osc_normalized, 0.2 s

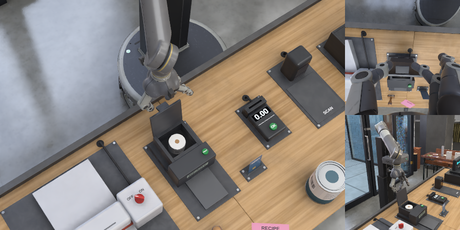R 492 -460 1089, 0 0 -100, 0 100 0, 47, tips 0 -37 175, 30 99 175, 0 34 177, -30 103 173. Camera 1149 -956 2663, -34 29 -90, 58 81 4

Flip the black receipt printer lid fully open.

[-0.037, 0.002, 0.185, 0.000, 0.000, 0.000, 0.24, 0.000, -0.006, 0.001, 0.000, 0.073, -0.053, 0.000, 0.007, 0.001, 0.000, 0.061, -0.046]
